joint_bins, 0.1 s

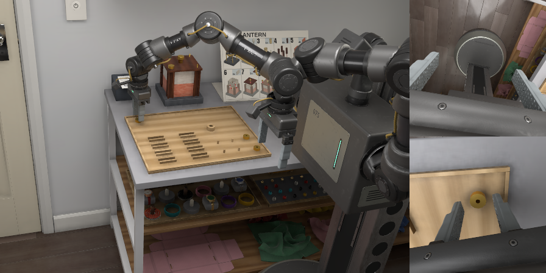R joints -56 140 8 69 -41 43 109, 555 -599 41, 0 0 -100, 17 -99 0, 44. L joints 161 15 -122 117 -45 56 -164, 370 112 307, 0 0 -100, 0 -100 0, 110. Torso joints 570. Base. Camera 933 1040 982, -32 -79 -52, -94 33 8

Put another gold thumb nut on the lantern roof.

126 127 129 128 129 127 128 103 128 128 128 128 128 128 128 255 128 128 128 128
